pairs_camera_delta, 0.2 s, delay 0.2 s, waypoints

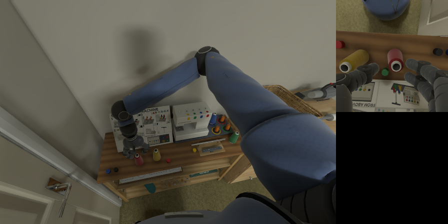R -188 256 786, 0 70 71, -98 13 -13, 52, tips 0 -38 177, 15 37 178, -15 37 178. Base. Camera 883, 0 -70 -71

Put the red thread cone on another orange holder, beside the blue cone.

position x=-11 y=+1 z=+0 rotation rx=+0.4 ry=-0.5 rz=+0.1 grip=+1 thumb thumb_x=+0 thumb_y=+0 thumb_z=+0 index index_x=+0 index_y=+0 index_z=+0 middle middle_x=+0 middle_y=+0 middle_z=+0 | base forward=+0 left=+0 turn_left=+0.1
